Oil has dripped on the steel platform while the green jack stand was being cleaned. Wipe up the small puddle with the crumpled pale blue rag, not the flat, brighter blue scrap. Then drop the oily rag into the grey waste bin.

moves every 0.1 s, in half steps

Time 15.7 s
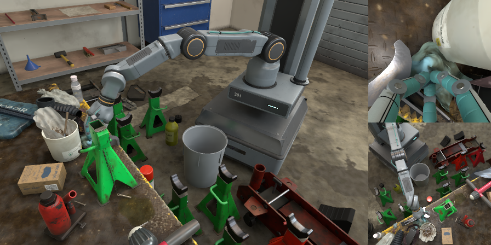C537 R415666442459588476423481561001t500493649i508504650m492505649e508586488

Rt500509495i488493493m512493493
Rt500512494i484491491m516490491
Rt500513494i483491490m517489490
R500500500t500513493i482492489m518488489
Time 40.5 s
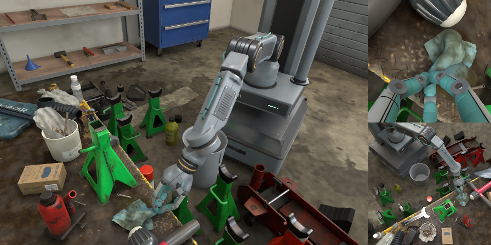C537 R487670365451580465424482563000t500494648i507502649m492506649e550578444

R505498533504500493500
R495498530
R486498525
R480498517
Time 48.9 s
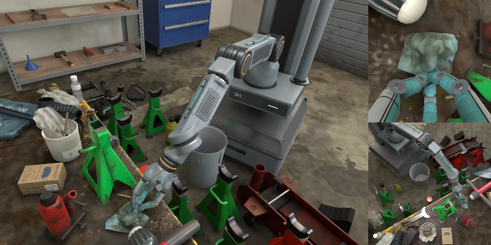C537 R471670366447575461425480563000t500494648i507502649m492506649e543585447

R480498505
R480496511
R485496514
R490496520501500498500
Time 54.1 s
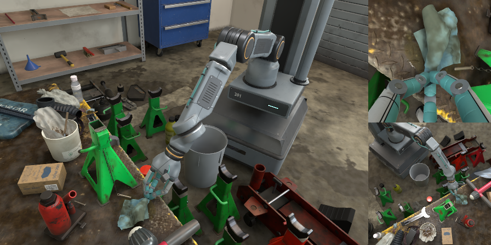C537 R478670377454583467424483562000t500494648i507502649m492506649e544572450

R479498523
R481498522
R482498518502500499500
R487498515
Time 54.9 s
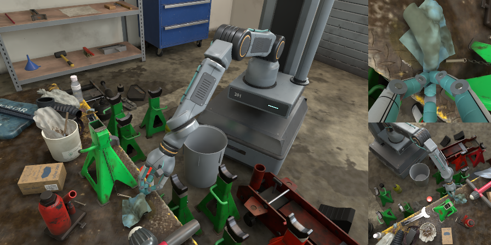C537 R475670381455583468424483562000t500494648i507502649m492506649e541572453

R514498489
R519498485
R522498482
R523498480
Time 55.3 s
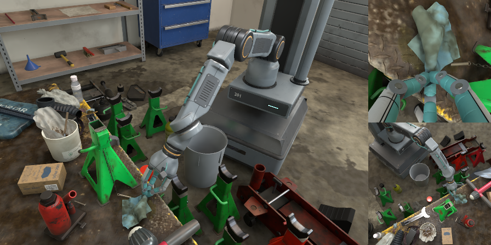C537 R478670379455583468424483562000t500494648i507502649m492506649e542572451

R523498478498500501500
R522498482
R520498483
R516498488
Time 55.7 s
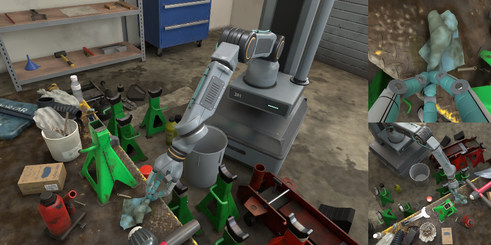C537 R481670375454583467424483562000t500494648i507502649m492506649e545572450

R511498491
R505498497
R497498503
R491498510
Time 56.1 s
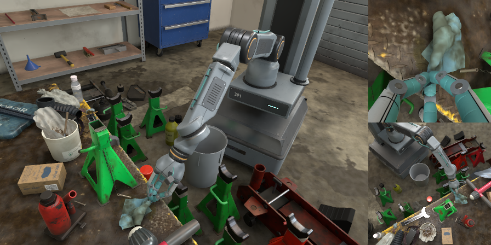C537 R482670375454583467424483562000t500494648i507502649m492506649e545572449

R485498514
R482498520501500498500
R479498521
R476498524
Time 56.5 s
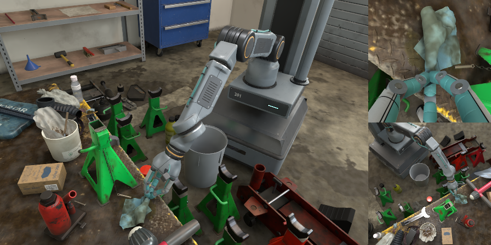C537 R479670378455583467424483562000t500494648i507502649m492506649e544572451

R476498524
R479498523
R482498520
R485498514
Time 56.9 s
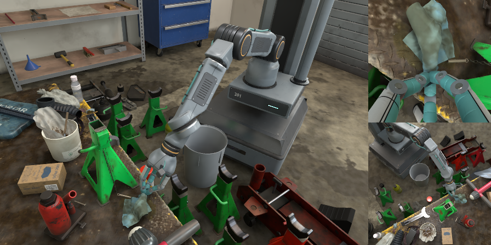C537 R475670381455583467424483562000t500494648i507502649m492506649e541571453

R488498511
R496498505
R503498497
R512498489
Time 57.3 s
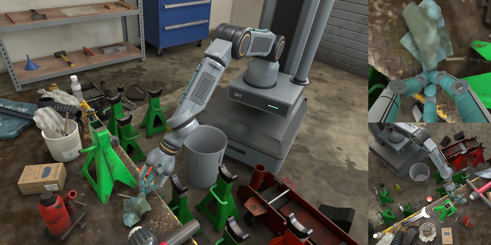C537 R475670382455583467424483562000t500494648i507502649m492506649e541571453

R520498483
R525498480
R526498476
R526498474
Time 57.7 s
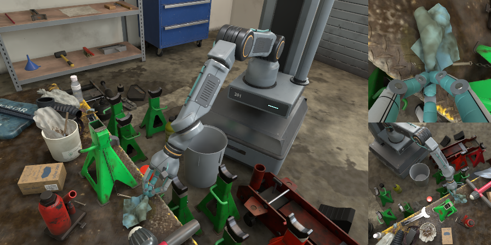C537 R478670378455583467424483562000t500494648i507502649m492506649e543571451

R526498476
R520498483
R514498487
R506498495
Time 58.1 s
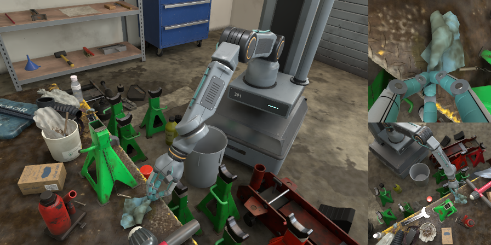C537 R482670375455583467424483562000t500494648i507502649m492506649e545572450

R499498502
R493498508
R488498513
R482498518
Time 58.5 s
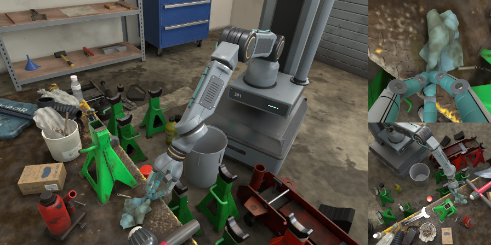C537 R480670377455583467424483562000t500494648i507502649m492506649e545572450

R479498521
R477498522
R477498522
R479498521
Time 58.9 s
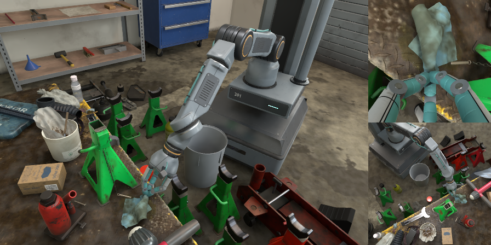C537 R477670380455583467424483562000t500494648i507502649m492506649e542571452

R482498520502500499500
R485498514
R488498511
R494498507500500500500
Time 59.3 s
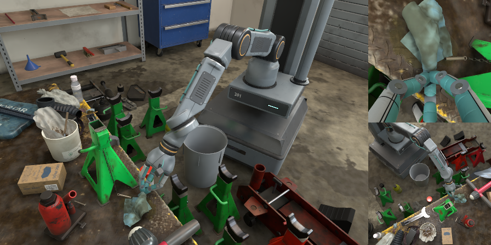C537 R474670382455584468424483562000t500494648i507502649m492506649e541571453

hold
hold
hold
R504502499
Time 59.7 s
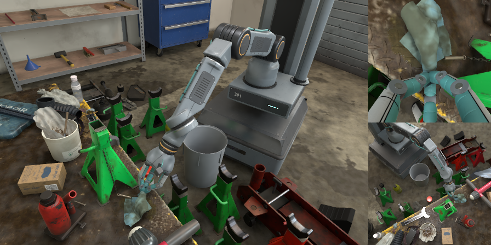C537 R474670383455584468424483562000t500494648i507502649m492506649e540571453

R509504498
R516504494501500498500
R525504493t500513492i482491488m519488488
R532504491501500496500t500515491i480490486m521486486
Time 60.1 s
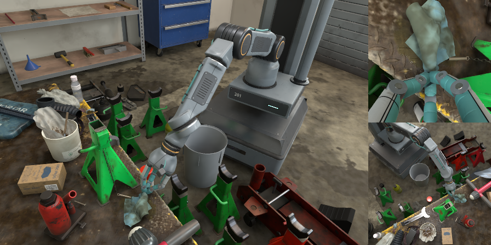C537 R477670382456584468423483562000t500494648i507502649m493506649e541571453

R538504490503500497500t500517490i478489484m523485484
R541504489503500497500t500518489i476488483m525484482
R543504488503500497500t500520488i474487481m526483480
R539504489501500496500t500521487i473486480m527482479
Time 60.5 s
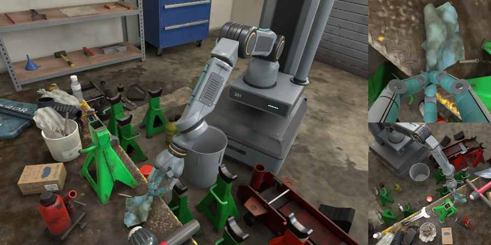C537 R483670380457585469423483562000t500494648i507502649m493506649e544569451

R536504492501500496500
R529504494501500496500
R520504495
R511504499
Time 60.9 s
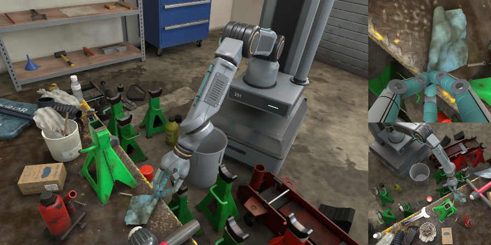C537 R487670379458585470423484562000t500494648i507502649m493506649e547568450

R503504505
R495504511501500498500
R486504519
R480504525
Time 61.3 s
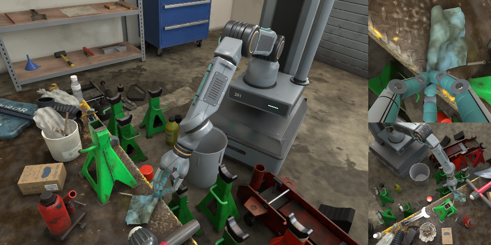C537 R486670380458586470423484561000t500494648i507502649m493506649e546568450

R474504530503502497500
R474504532
R472504531
R474504530
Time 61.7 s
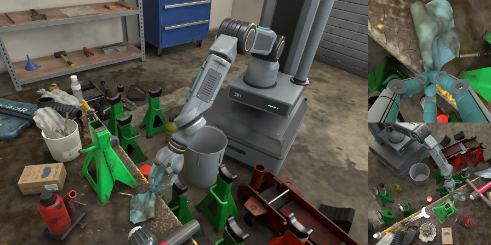C537 R482670385459586471423484562000t500494648i507502649m493506649e544567453

R476504526501500498500
R482504520
R487504515
R495504509
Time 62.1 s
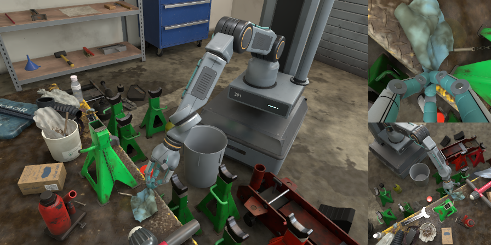C537 R479670388460587471423485561000t500494648i507502649m493506649e541566455

R502504501
R510504495
R517504486
R525504480
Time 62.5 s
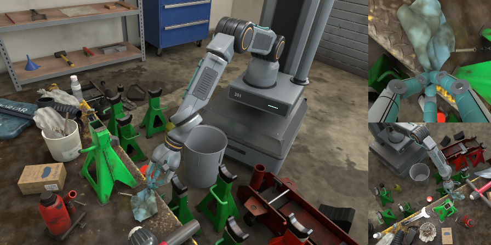C537 R481670387460587471423485562000t500494648i507502649m493506649e542566454

R528504475500500500500
R531504474
R531504472
R529504473
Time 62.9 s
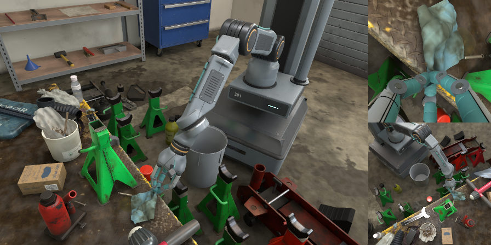C537 R485671382459587471423484562000t500494648i507502649m493506649e545567452

R524502476499500502500
R518500480
R512500487
R506498495498500499500t500518489i476488483m525484482
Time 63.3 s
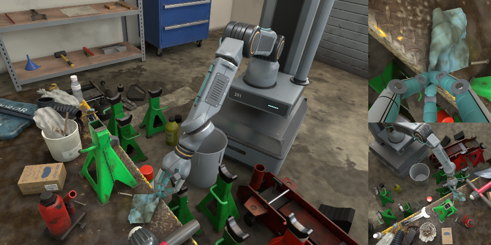C537 R488671379459586471423484561000t500494648i507502649m493506649e547568450

R499498502t500513493i482492489m518488488
R491498510t500511494i484493491m516489490
R485498516
R478498525501500498500
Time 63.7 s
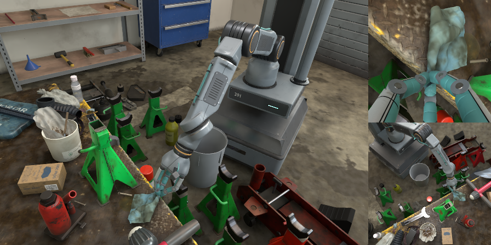C537 R487671381459586470423484562000t500494648i507502649m493506649e546567450

R473498528t500514493i482492489m518488488
R473500529t500515492i480491487m521487487
R473500529t500517490i478489485m523486484
R473502529502500499500t500519489i476488483m525484482
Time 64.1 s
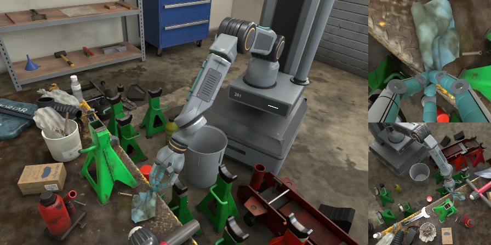C537 R483671386460587471423485562000t500494648i507502649m493505649e544566453

R476502526t500520488i474487481m527483480
R480502519t500521487i473487480m527483479
R485502514
R492502506
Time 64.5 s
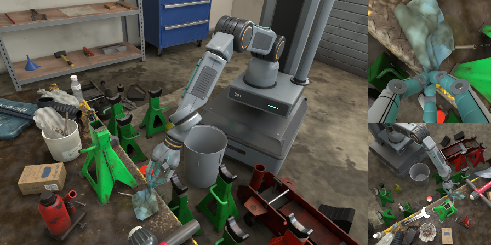C537 R480670389460587472422485561000t500494648i507502649m493505649e541566455

R501504498
R509504490
R515504484
R522504475
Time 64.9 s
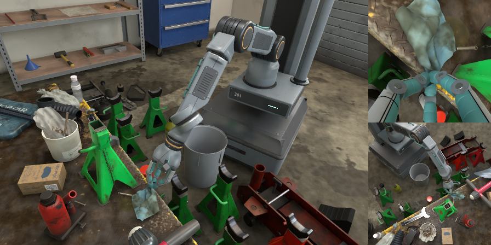C537 R481670387460587472423485561000t500494648i507502649m493506649e542566454

R525502472498500501500
R529502471
R530502469
R527502471
